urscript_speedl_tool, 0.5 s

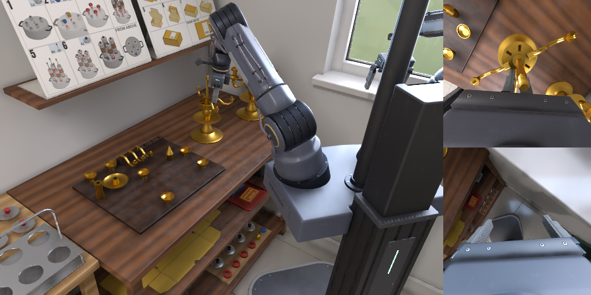R 592 495 1199, -2 97 26, 100 0 8, 110. L -10 624 1325, -14 99 2, 11 -1 99, 11. Base. Camera 799, 2 54 84, 100 -3 0

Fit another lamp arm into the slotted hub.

speedl(in_tool([0.000, 0.000, 0.000, 0.00, 0.00, 0.00]), a=5) # right
rq_move(0) # right
speedl(in_tool([0.000, 0.000, 0.002, 0.00, 0.00, 0.02]), a=5) # left
rq_move(195) # left
set_base([0.000, 0.000, 0.000])
